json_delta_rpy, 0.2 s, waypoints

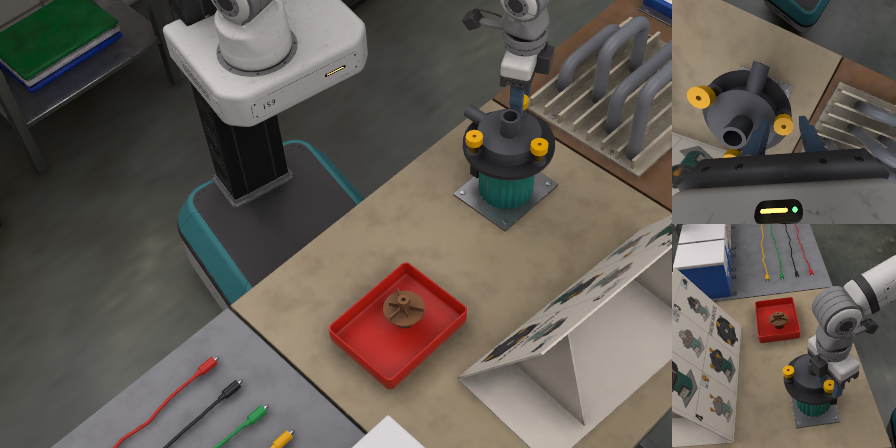R 609 226 168, 0 0 -100, -60 80 0, 42. Camera 1514 -575 1368, -56 27 -78, 53 84 -9

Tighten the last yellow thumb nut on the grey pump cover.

{"arm": {"position": {"x": 0.2, "y": 0.1, "z": 7.2}, "rotation": {"roll": 0.0, "pitch": 0.0, "yaw": 0.1}}}
